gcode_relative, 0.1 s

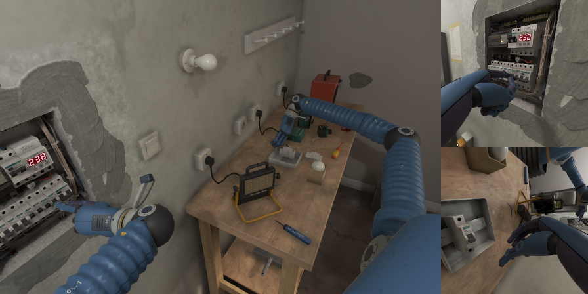R 567 -844 123, 52 6 -85, -30 95 -12, 35, tips 15 16 145, 23 67 142, 6 66 142, -10 67 137. L 730 61 379, 80 -28 -52, -51 -77 -37, 0, tips 34 -90 107, 32 -120 141, 6 -31 68, -9 -29 62. Camera 190 251 846, 47 -69 -55, -85 -53 -6

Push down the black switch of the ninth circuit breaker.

T1 G91 G1 X0.8 Y0.2 Z-0.1 A0.0 B0.0 C0.0 S35.9
T2 G91 G1 X-12.7 Y0.3 Z1.1
T2 M100 (index) -2.0 0.6 -0.5
